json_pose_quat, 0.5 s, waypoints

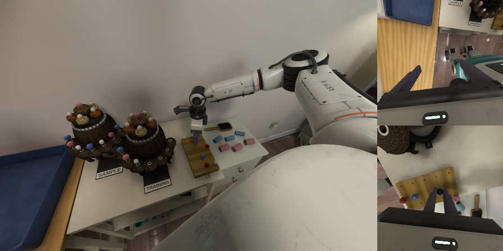R 463 -309 79, 0 0 -100, 77 -63 0, 20. L 208 309 512, 0 0 -100, 0 -100 0, 128. Base. Head -34 45. Camera 137 -45 600, 59 -39 -71, -56 -83 0
{"right": {"position": [0.463, -0.309, 0.079], "rotation": [0.002, -0.904, -0.428, -0.001], "gripper": 0.020}, "left": {"position": [0.208, 0.309, 0.512], "rotation": [0.000, 1.000, -0.001, 0.000], "gripper": 0.128}, "base": [0.000, 0.000, 0.000], "head": [-0.593, 0.787]}

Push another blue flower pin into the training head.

{"right": {"position": [0.465, -0.249, 0.205], "rotation": [0.002, -0.904, -0.428, 0.000], "gripper": 0.000}}
